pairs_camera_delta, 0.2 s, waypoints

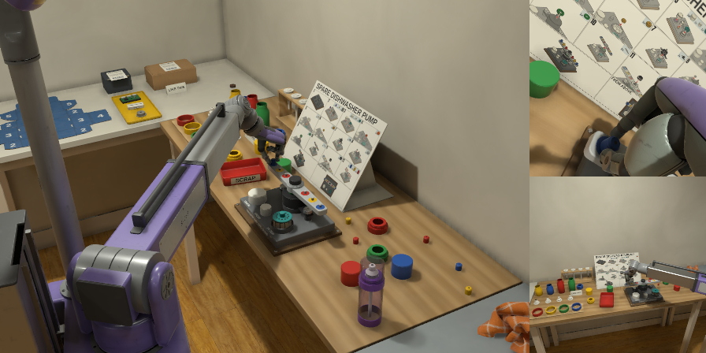R 25 -54 1848, 5 86 50, 92 -23 31, 0, tips 15 35 122, 16 63 122, 7 33 70, -8 28 64, -17 31 57. Base. Camera 1856, -5 -86 -50

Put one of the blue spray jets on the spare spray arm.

rotation rx=+0.0 ry=+0.5 rz=+0.2 grip=+1 thumb thumb_x=+0 thumb_y=+1 thumb_z=+0 index index_x=+0 index_y=+1 index_z=+0 middle middle_x=+0 middle_y=+0 middle_z=+0 ring ring_x=-1 ring_y=+0 ring_z=+0 little little_x=+1 little_y=+0 little_z=+1
